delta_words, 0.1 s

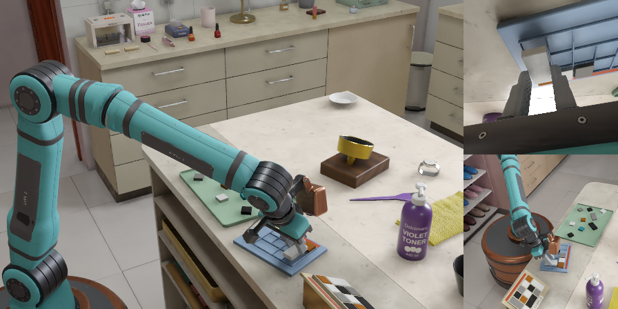R 124 802 1055, 31 90 30, -70 0 72, 26. Camera 849, -1 47 88, 100 3 0

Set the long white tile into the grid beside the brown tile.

R down 5 close 8
